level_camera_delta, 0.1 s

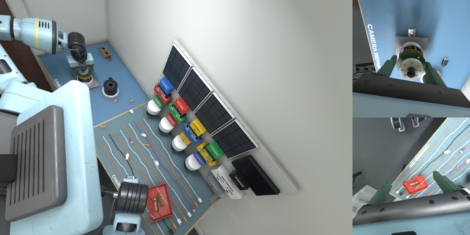R 45 690 14, 0 100 0, -2 0 100, 110. L -256 850 646, 1 100 2, 88 -1 47, 73. Base. Camera 940, 28 84 45, 95 -32 0

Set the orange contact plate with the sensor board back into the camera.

L500500500500500500511 B500500500
